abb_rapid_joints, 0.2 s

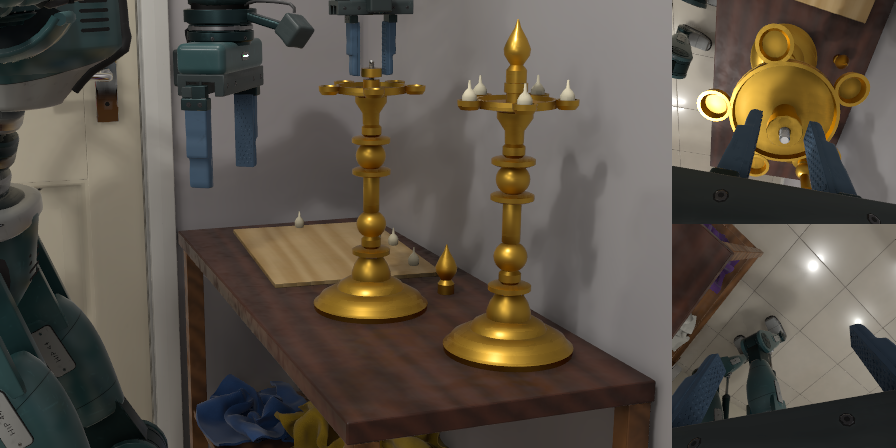R joints 95 95 -88 129 -86 95 -127, 301 -389 1020, 1 0 -100, -33 -94 -1, 110. L joints 102 27 -91 88 100 -94 164, 493 100 1076, 1 -1 -100, 97 23 0, 38. Torso joints 424. Base. Camera 341 -1462 1199, 6 97 -22, 100 -7 0
T_ROB_R: MoveAbsJ [95.0,95.4,-88.5,129.1,-86.2,95.0,-126.8], vmax, fine, tool0;
T_ROB_R: g_MoveTo 110.0;
T_ROB_L: MoveAbsJ [101.5,27.3,-90.9,87.8,100.0,-94.3,164.5], vmax, fine, tool0;
T_ROB_L: g_MoveTo 38.1;
Set_torso [424.0];
Set_base [0.0,0.0,0.0];

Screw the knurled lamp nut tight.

T_ROB_L: MoveAbsJ [101.5,27.3,-90.9,87.6,99.9,-94.3,164.2], vmax, fine, tool0;
T_ROB_L: g_MoveTo 21.1;
Set_base [-0.1,0.1,0.0];
